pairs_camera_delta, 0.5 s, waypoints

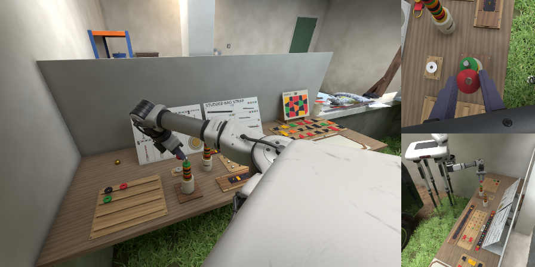R -82 81 617, 36 62 70, 65 38 -66, 31. Base. Head -51 30. Camera 1392, 0 -87 -50

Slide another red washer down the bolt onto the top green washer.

position x=+19 y=-6 z=+15 rotation rx=+0.3 ry=-0.1 rz=+0.1 grip=-5 | base forward=+0 left=+0 turn_left=+0.0 | head pan=+0.5 tilt=+0.1
